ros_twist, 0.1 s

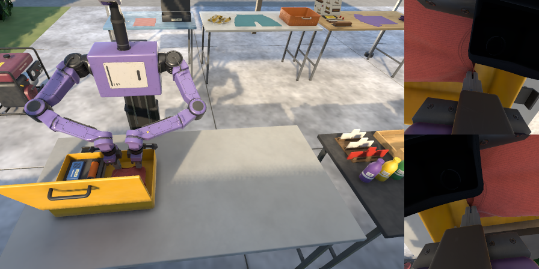R 444 -79 53, -3 8 -100, 100 -2 -3, 2. L 448 29 54, -2 -8 -100, -100 2 2, 2. Base. Camera 1203 246 999, -71 11 -70, 12 99 3

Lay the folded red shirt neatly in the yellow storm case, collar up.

right_twist: {linear: {x: -0.027, y: 0.003, z: -0.017}, angular: {x: 0.02, y: 0.11, z: 0.00}}
right_gripper: {position: 0.000}
left_twist: {linear: {x: -0.030, y: 0.003, z: -0.017}, angular: {x: 0.03, y: 0.18, z: 0.00}}
left_gripper: {position: 0.000}
cmd_vel: {linear: {x: 0.000, y: 0.000}, angular: {z: 0.00}}
